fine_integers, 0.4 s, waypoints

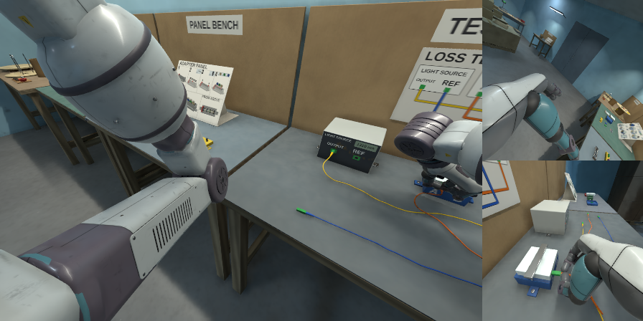R 902 -262 48, 47 -9 -88, -23 -97 -3, 0, tips 22 47 133, 27 68 136, 9 56 79. L 395 573 447, 58 70 -41, 77 -63 0, 119, tips 21 14 152, 30 -130 154, 6 -130 154. Base. Camera 253 43 446, 71 40 -58, 49 -87 0
90158,-26249,4816,29907,-3574,7707,0,2209,4723,13296,2744,6790,13576,895,5553,7854,39455,57318,44693,-20903,-9886,-13445,11900,2133,1352,15193,2992,-12958,15360,576,-13009,15449,0,0,0

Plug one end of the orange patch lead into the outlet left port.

90914,-26410,4707,29909,-3564,7700,0,2525,5367,13074,2867,5970,13081,893,5555,7900,39573,57332,44645,-20908,-9883,-13434,11900,2133,1347,15195,2992,-12955,15362,576,-13005,15449,6,-19,-1
